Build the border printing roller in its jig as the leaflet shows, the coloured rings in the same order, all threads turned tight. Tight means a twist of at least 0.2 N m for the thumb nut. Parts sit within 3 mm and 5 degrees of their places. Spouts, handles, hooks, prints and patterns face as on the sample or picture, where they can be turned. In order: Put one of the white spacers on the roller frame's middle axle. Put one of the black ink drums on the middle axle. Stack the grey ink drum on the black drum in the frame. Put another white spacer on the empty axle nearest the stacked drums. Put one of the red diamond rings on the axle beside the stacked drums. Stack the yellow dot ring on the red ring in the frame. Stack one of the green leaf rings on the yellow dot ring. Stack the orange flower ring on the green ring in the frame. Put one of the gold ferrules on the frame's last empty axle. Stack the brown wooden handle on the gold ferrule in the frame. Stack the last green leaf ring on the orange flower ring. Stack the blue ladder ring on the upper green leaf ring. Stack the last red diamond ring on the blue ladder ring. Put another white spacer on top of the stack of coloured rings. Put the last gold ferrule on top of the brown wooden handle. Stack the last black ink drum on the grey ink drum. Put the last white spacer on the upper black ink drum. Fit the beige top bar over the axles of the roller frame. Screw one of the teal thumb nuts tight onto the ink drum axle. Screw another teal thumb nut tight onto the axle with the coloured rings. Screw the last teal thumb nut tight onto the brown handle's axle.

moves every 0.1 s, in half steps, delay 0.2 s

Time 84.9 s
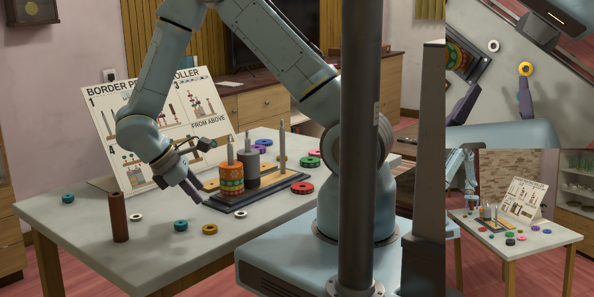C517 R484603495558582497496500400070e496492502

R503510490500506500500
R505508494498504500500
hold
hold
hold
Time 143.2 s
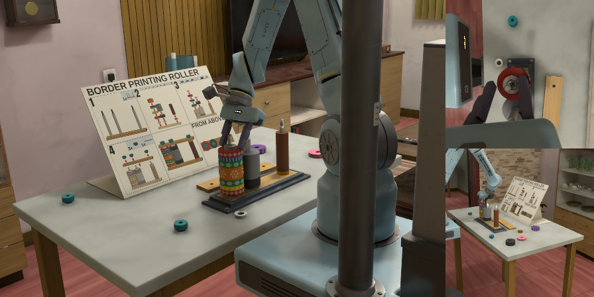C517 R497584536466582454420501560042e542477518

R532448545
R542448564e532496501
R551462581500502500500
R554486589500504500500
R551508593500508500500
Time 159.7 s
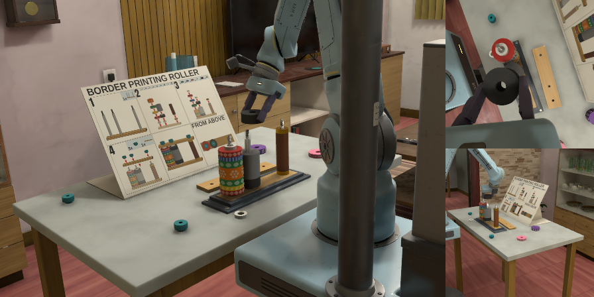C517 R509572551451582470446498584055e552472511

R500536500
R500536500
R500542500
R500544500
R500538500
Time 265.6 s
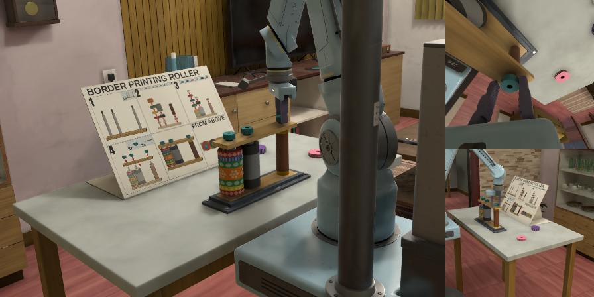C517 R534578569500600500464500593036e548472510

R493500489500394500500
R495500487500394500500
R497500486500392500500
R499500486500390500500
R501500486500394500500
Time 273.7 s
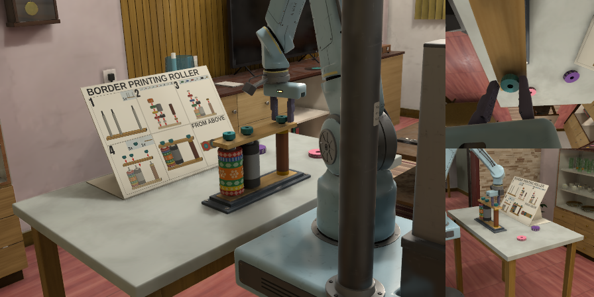C517 R532579568500600499411500546036e551472510

R499500486500392500500
R503500486500394500500
R505500486500398500500
R507500489500398500500
R509500491500398500500
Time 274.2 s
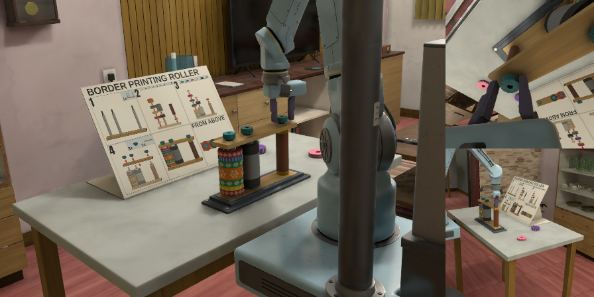C517 R533579564500600499415499448036e555471509

R511500493500396500500e526500498
R513500495500398500500
R514500497500396500500
R512500499500396500500
R512500501500398500500
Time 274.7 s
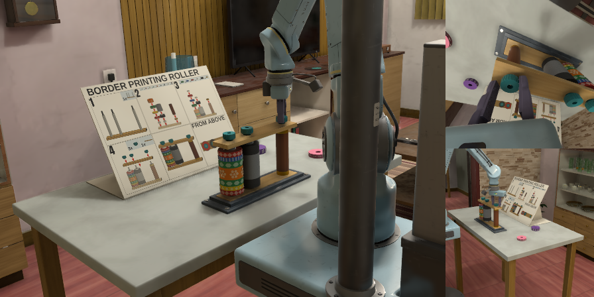C517 R536578562500600499496499400036e561471509

R514500505500398502500
R513500507500398502500
R509500509500400500500
R507500511500400500500e531508517
R505500513500404500500e535510517
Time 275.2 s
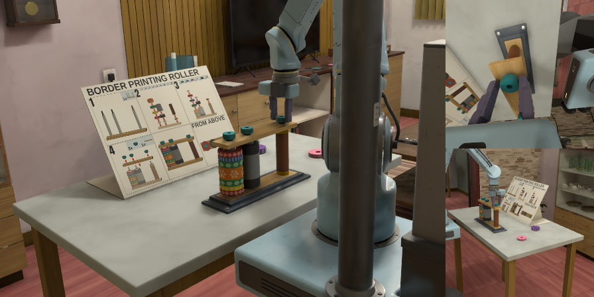C517 R539578564500600499581500442036e567472511

R503500512500418500500
R497500508500442500500
R498500504500466500500
R498500502500484500500
hold
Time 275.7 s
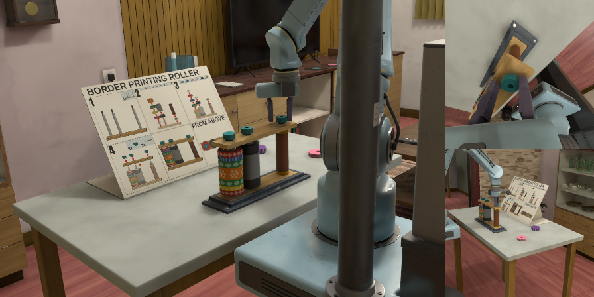C517 R539578566500600500600500504036e573474514

hold
R500500498500518502483
R500500496500536502500
R499500492500560500500
R497502490500582500500
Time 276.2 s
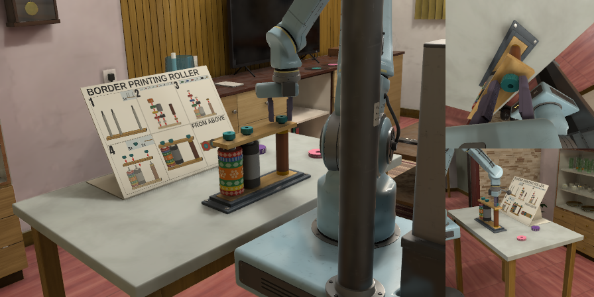C517 R539578566499600500600501493028e573474514

R495502489500598500500
R493502489500606500500
R491500491498606500500
R491500493498606500500
R490502495500604500500
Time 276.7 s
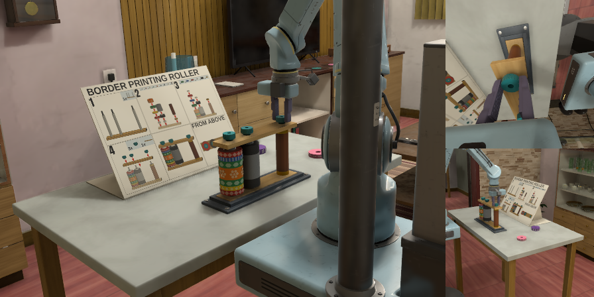C517 R538578563499600500556500417027e565472510

R488502497500604500500
R490500501498604500500
R490500503498604500500
R489500505498602500500
R491502507498604500500
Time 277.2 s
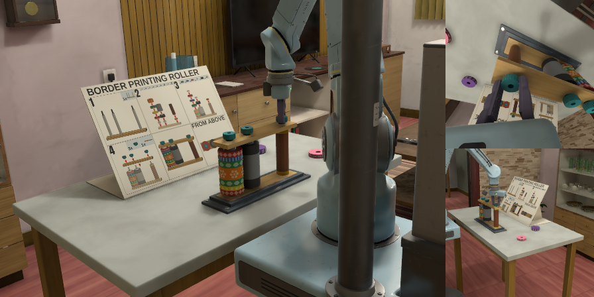C517 R534579563499600500461500408027e559471509

R493502509498604500500
R493502509498604500500
R495502510500604500500
R499502510500604500500
R501502512500608500500
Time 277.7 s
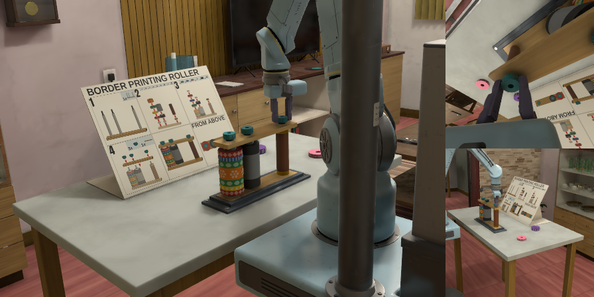C517 R533579565500600500402500482027e553471509

R503502512498610500500
R505502511500608500500e491502505
R507502509500608500500
R507502507500608500500
R510502505500610502500
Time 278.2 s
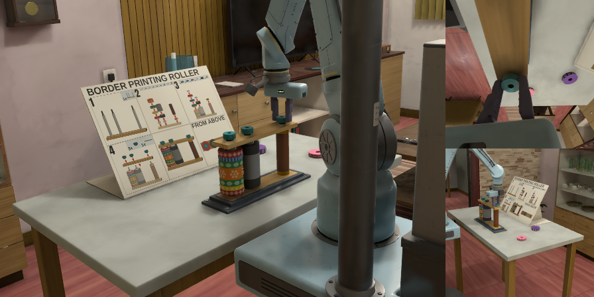C517 R534579568500600500434500575027e549472510

R510502503500610502500
R510502501500608500500
R510502497500608500500
R511500495500610500500
R509500493500608500500
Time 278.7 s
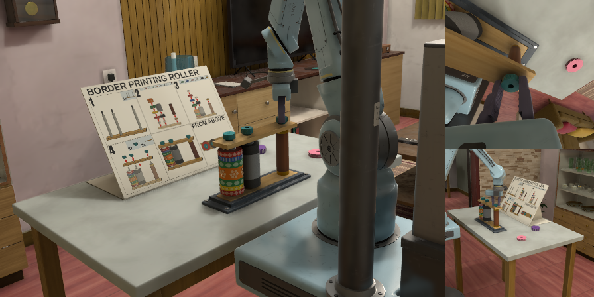C517 R537579569500600499531500595027e545472510

R507500491500608500500
R505500490500606500500
R503500490500596500500
R501500490500580500500
R501500492500558500500
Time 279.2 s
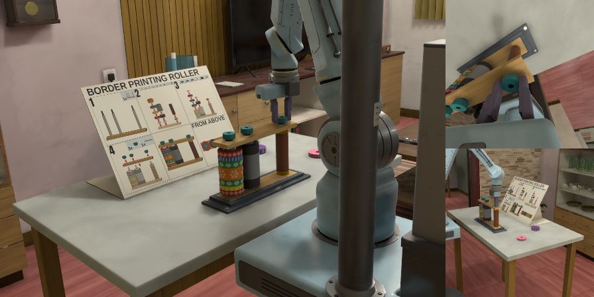C517 R539579567500600499597500525027e540472507

R500500496500534500500
R500500498500514500500
hold
hold
R502500502500482500510
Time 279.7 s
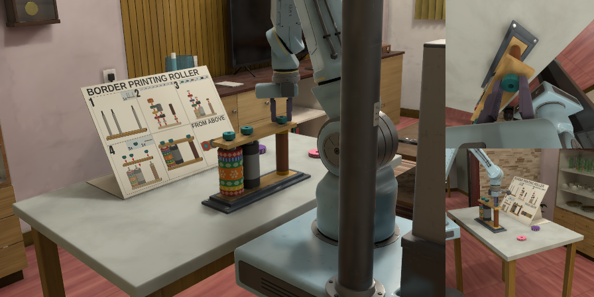C517 R539579566500600499600499496027e538472506

R502500504500462500508
R501500508500436500500
R497500512500414500500
R495500512500398500500
R491500511500390500500
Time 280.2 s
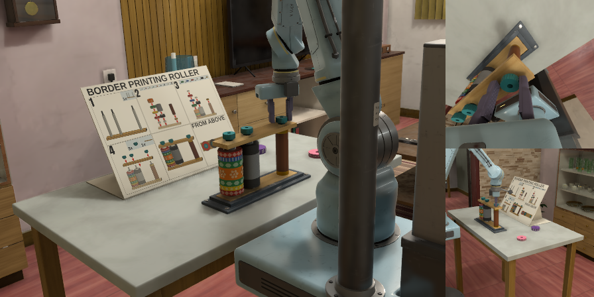C517 R539579568501600499591500541036e540472508

R489500509500388500500
R487500507500388500500
R485500505500388500500
R484500500500386500500
R484500497500388500500
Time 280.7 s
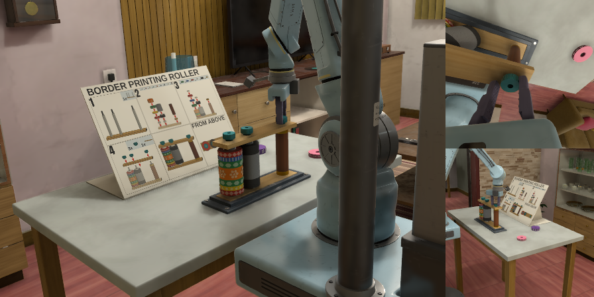C517 R536579570500600500508500600036e545472510

R486500495500386500500
R489502493498386500500e522498504
R491500489500388500500e524498502
R493500487500390500500
R493500485500394500500
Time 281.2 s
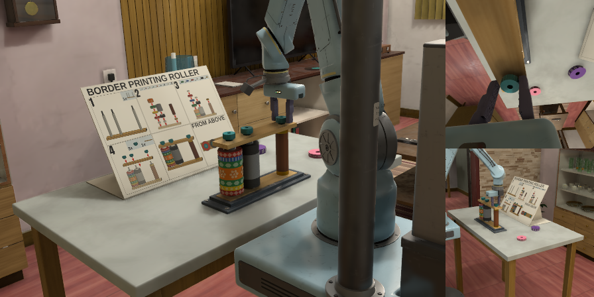C517 R533579568500600499416500554036e550472511

R497500486500394500500
R501500486500394500500
R505500488500396500500
R505500488500402500500
R507500491500422500500
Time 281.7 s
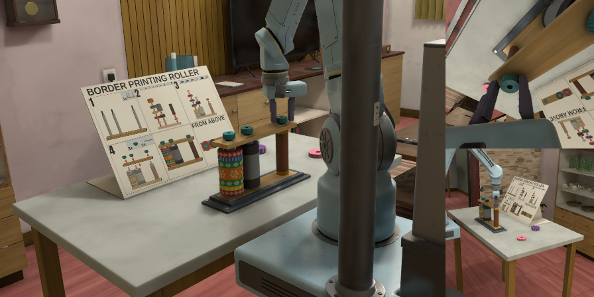C517 R532579564500600499409499458036e554471510

R506500497500448500500
R504500500500472500500
hold
hold
R500500500500500500500
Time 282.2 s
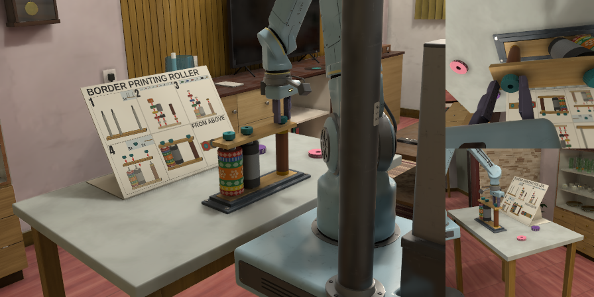C517 R533579563500600499436499423036e556471509

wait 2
R500500502500516500483
R498500504500534500500
R495500506500556500500
R495500508500578500500
R497500510500592500500
